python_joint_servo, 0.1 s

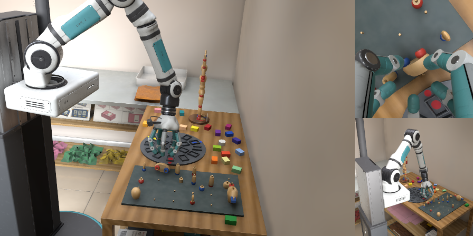R joints -25 44 113 -34 34 -42, 492 115 94, 4 -33 -94, -12 93 -33, 52, tips 0 -35 147, 33 -11 146, 20 27 146, -20 27 146, -33 -11 146. Torso joints 723. Base. Camera 809 -1038 790, -21 89 -41, 96 26 6
arm.servo_j([-0.437, 0.762, 1.978, -0.595, 0.599, -0.731])
arm.gripper.move(0.052)
arm.move_thumb(0.000, -0.035, 0.147)
arm.move_index(0.033, -0.011, 0.146)
arm.move_middle(0.020, 0.027, 0.146)
arm.move_ring(-0.020, 0.027, 0.146)
arm.move_little(-0.033, -0.011, 0.146)
torso.move(0.723)
base.move(0.000, 0.000, 0.000)

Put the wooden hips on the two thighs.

arm.servo_j([-0.441, 0.801, 1.960, -0.616, 0.591, -0.686])
arm.move_thumb(0.000, -0.034, 0.147)
arm.move_middle(0.020, 0.028, 0.146)
arm.move_ring(-0.021, 0.027, 0.146)
arm.move_little(-0.032, -0.011, 0.147)
